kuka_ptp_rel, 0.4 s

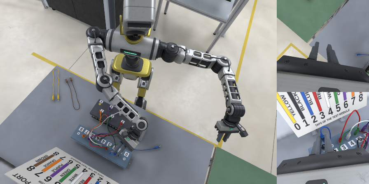R joints 84 -22 -101 39 -147 88 100, 626 43 192, 73 -48 -49, -55 -84 0, 12. L joints 85 91 -79 86 -95 66 9, 449 593 226, 48 12 -87, 24 -97 0, 26. Torso joints 473. Base. Camera 717 92 1102, -46 0 -89, -19 98 9

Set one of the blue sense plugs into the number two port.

R: PTP_REL {A1 0.52, A2 8.10, A3 -5.37, A4 15.52, A5 1.61, A6 -0.32, A7 6.33}
R: GRIP(0.0)
L: PTP_REL {A1 -0.07, A2 -0.04, A3 -0.07, A4 -0.17, A5 0.09, A6 -0.13, A7 -0.12}
